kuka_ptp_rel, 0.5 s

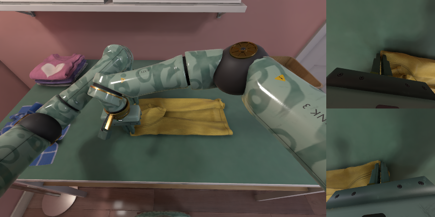R joints 103 -14 -108 76 -112 92 -118, 425 120 16, 1 -8 -100, 0 100 -8, 4. L joints 67 18 -49 82 103 -133 -85, 567 121 16, 1 -8 -100, 1 -100 8, 5. Torso joints 249. Base. Head 0 52. Camera 179 0 456, 62 0 -78, 0 -100 0

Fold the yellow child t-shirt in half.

R: PTP_REL {A1 0.16, A2 0.41, A3 -0.11, A4 0.63, A5 -0.03, A6 0.04, A7 0.14}
R: GRIP(5.6)
L: PTP_REL {A1 0.08, A2 -0.59, A3 -0.19, A4 -0.41, A5 -0.62, A6 0.29, A7 -0.06}
L: GRIP(0.0)
